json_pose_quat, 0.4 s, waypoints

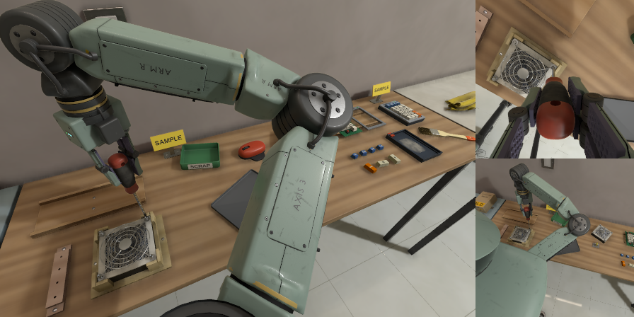R 597 87 212, 0 0 -100, 60 -80 0, 31. Base. Head -20 44. Camera 233 -28 538, 68 -25 -70, -34 -94 0
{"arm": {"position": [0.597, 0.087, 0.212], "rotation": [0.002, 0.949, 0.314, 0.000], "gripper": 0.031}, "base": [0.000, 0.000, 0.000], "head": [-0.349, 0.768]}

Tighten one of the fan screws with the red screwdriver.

{"arm": {"position": [0.596, 0.092, 0.212], "rotation": [0.002, 0.696, 0.718, 0.001], "gripper": 0.022}, "base": [-0.001, 0.000, 0.000]}
